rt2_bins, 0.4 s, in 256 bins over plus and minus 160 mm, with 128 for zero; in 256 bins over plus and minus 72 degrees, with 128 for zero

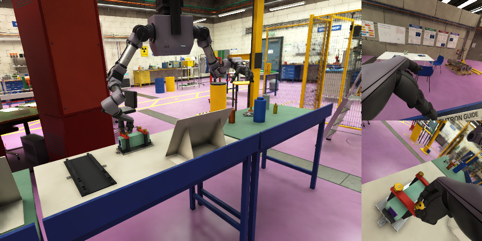R 240 -418 140, 0 -1 -100, -50 86 -1, 16, tips 15 32 124, 22 65 125, 5 61 125, -12 43 56, -28 40 50. L 459 262 427, 40 -63 -66, -92 -32 -24, 96, tips 15 12 123, 26 -105 124, 5 -106 125, -16 -106 122, -40 -102 103. Base. Camera 1544 -568 569, -89 35 -28, 38 92 -4

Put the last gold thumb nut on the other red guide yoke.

0 127 129 119 128 128 128 251 128 128 128 128 128 128 128 128 128 128 128 128 128 128 128 128 128 128 128 128 128 0 128 128 128 128 128 128 128 128 128 128 128 128 128 128 128 128 128 128
